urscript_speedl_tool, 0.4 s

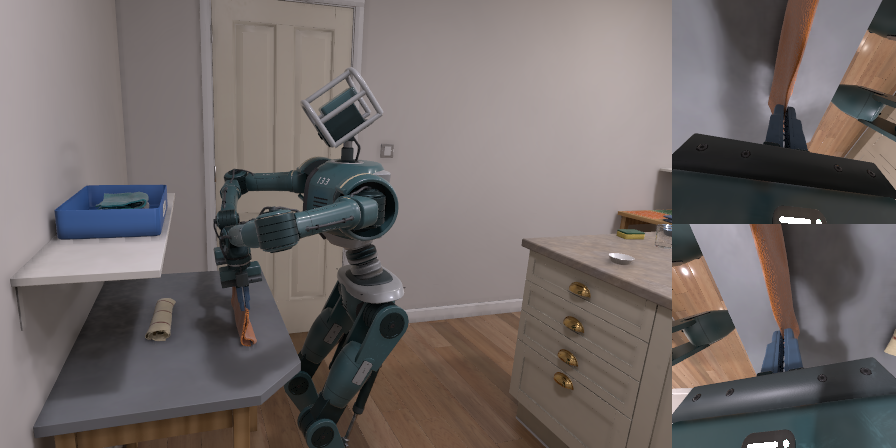R -301 552 1402, 11 99 2, -94 11 -32, 4. L -239 551 1219, 11 99 4, 94 -12 32, 4. Base. Camera 1426, 1 24 97, 100 -4 0

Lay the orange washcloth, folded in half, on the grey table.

speedl(in_tool([0.000, 0.043, 0.031, 0.13, -0.01, 0.00]), a=5) # right
rq_move(245) # right
speedl(in_tool([0.000, -0.042, 0.030, -0.13, 0.01, 0.00]), a=5) # left
rq_move(247) # left
set_base([0.000, 0.000, 0.000])
